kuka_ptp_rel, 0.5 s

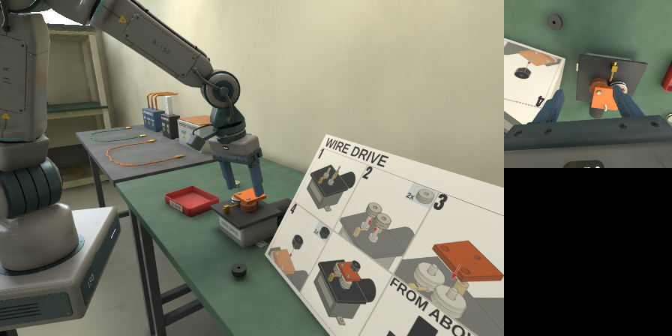R joints 44 15 44 116 -10 42 -32, 515 -28 999, 20 6 -98, -59 80 -7, 78. Torso joints 487. Camera 419 -656 1256, 17 93 -32, 98 -19 -2

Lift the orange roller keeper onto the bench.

PTP_REL {A1 -8.94, A2 3.06, A3 -3.42, A4 1.15, A5 -1.71, A6 -7.35, A7 16.24}
